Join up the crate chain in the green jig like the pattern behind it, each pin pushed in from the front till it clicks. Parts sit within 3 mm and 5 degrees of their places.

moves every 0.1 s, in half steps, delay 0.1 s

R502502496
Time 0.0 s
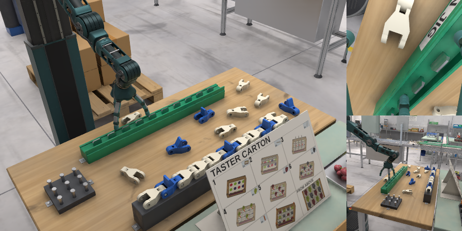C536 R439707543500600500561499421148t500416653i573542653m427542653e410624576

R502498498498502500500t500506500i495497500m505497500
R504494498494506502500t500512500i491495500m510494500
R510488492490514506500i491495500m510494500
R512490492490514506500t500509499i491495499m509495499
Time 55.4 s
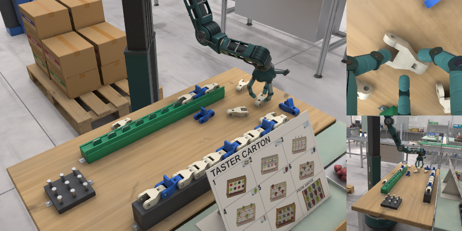C536 R584714585502600504440504420046t500469652i528516652m473516653e526652615

R500512500
hold
R500500500
Rt500501501i498499500m503498500
Rt500504501i496497500m505497500
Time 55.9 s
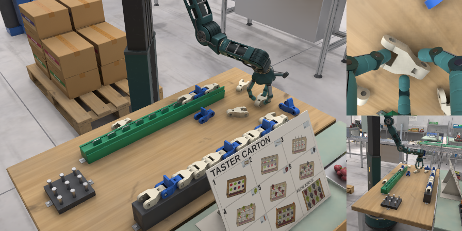C536 R584717584503600504440505420046t500469652i528516652m473516653e526652614

hold
Rt500505500i496497500m505497500
Rt500506500i496497500m505497500
Rt500506500i496497500
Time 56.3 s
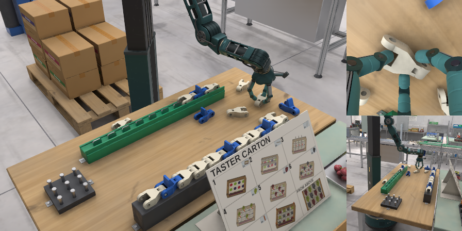C536 R584717584503600504440505420035t500474653i523513653m478513653e526652614

Rt500506500i496497500m505497500
Rt500501500i498499500m501500500
Rt500506497i494496497m507496497
Rt500510495i487493494m513493493
Rt500515493i483490491m518490490
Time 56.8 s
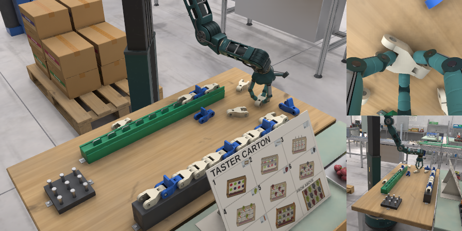C536 R584717584503600504440505420030t500477653i521512653m480511653e526652614

Rt500513494
hold
hold
R500492500
R500484500
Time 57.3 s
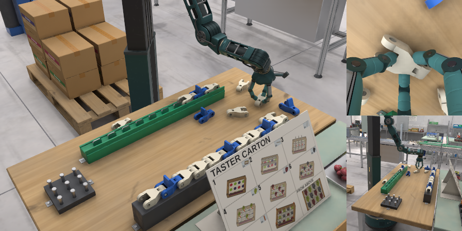C536 R584717584503600504440505420027t500479652i520511652m482511652e526652614

R500466496500498500500
R498454492500496500500
R499454474498486500500
R499464458496476502500
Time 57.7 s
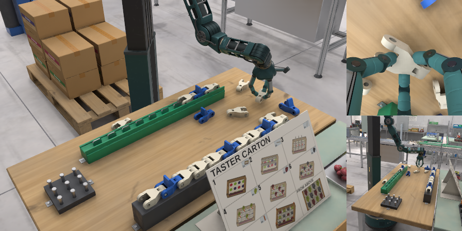C536 R584710583503600503442504419027t500479652i520511652m482511652e526652614

R497478440494468502500
R496490432494464504500
R494496430494462504500
R492494432494462502500
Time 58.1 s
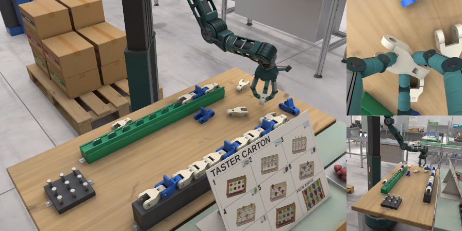C536 R583706571501600500463500407027t500479652i520511652m482511652e531645605

R486496436492462502500
R481496440492460502500
R475496445494460502500
R473496447494460500500
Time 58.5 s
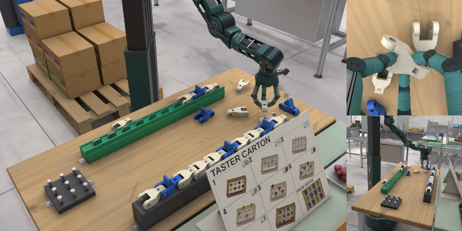C536 R580705557501600495490495401027t500479652i520511652m482511652e537634594

R467500451494462500500
R463500457494462500500
R461502461494460502500
R459504463494460502500
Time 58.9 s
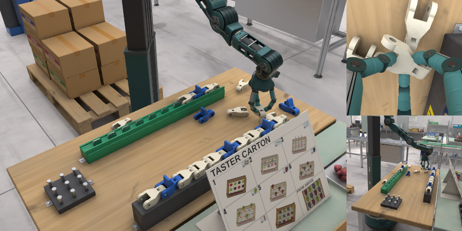C536 R573705547503600492518491402027t500479652i520511652m482511652e538626586

R455506467496460502500
R451508469496462502500
R451508473496462502500
R449510475498460502500
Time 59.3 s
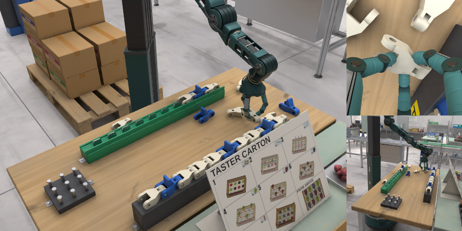C536 R563707540504599489545489411027t500479652i520511652m482511652e536623583

R448510479498460502500
R448510479498460504500
R446510483498462504500
R446508483498462504500
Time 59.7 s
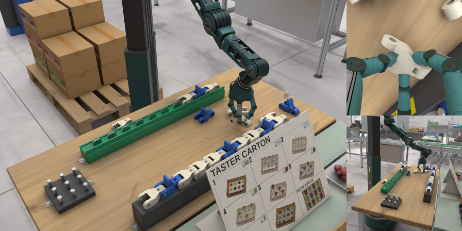C536 R552709535506599490569489428027t500479652i520511652m482511652e531627583

R444508489498460504500
R444504493498460504500
R442500499498462504500
R444496503498462504500
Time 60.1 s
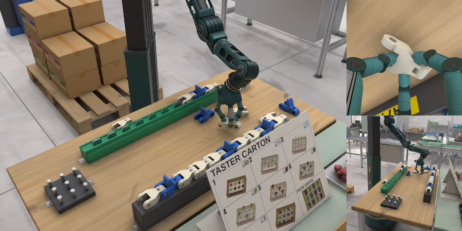C536 R541710533506599491586490450027t500479652i520511652m482511652e525635587

R442494509500460504500
R442488513500460506500
R441482521500462506500
R443476527500462506500
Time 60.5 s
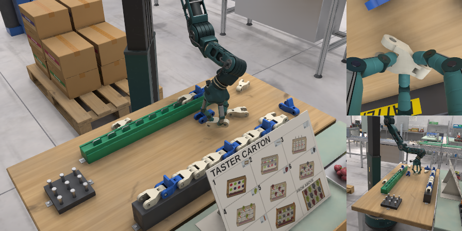C536 R528708535506600492597493477027t500479652i520511652m482511652e518645595

R451476527500468506500
R461480525500476504500
R469482521500480504500
R469482521502478504500
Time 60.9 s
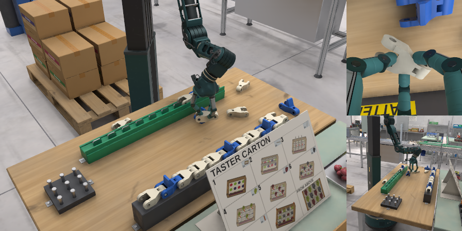C536 R519704541504600493600495498027t500479652i520511652m482511652e512652605

R459476531502472504500
R447470541502466506500
R441470549500462508500
R441474553502462506500
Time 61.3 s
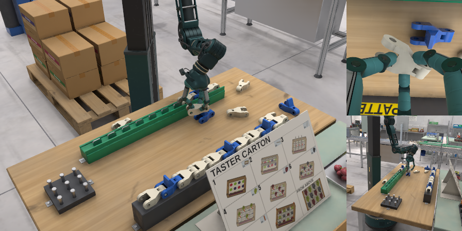C536 R510698547502600495598499519027t500479652i520511652m482511652e507656613

R443480553502462506500
R445488551504462506500t500512495i483491492m517492492
R447502551504462506500
R449510549504466506500
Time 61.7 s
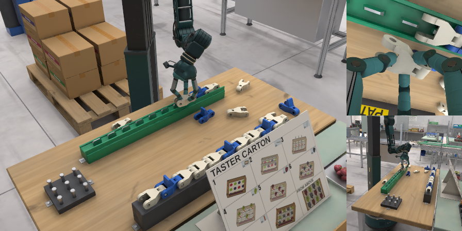C536 R498695558499600496589502545027t500479652i520511652m482511652e501660627

R461510539504474504500
R473506523502482504500
R488504510i483491492m517492492
Ri483491492m517492492
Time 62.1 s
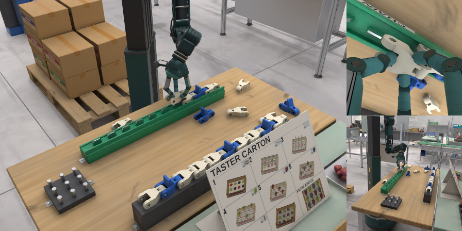C536 R490696565497600498580504559027t500479652i520511652m482511652e498662638

R502500500500500500500i483491492m517492492
Ri483492492m517492492
R500500502m517492492
R500504502i483492492m517492492
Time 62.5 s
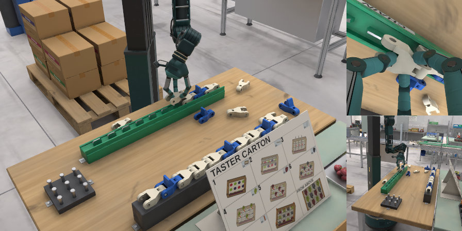C536 R490697565497600498580504560027t500479652i520511652m482511652e498662639

R500508500500498498500i483492492m517492492
R500514500i483492491m517492492
R500518500
R500524502i483492491m517492491
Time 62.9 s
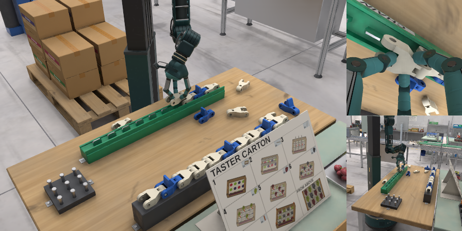C536 R490699566498600498579503561027t500479652i520511652m482511652e498662640

R500526500i483492492m517492492
R500528500i483492492m517492492
R500526500i483492492m517492492
R500518500i483492492m517492492
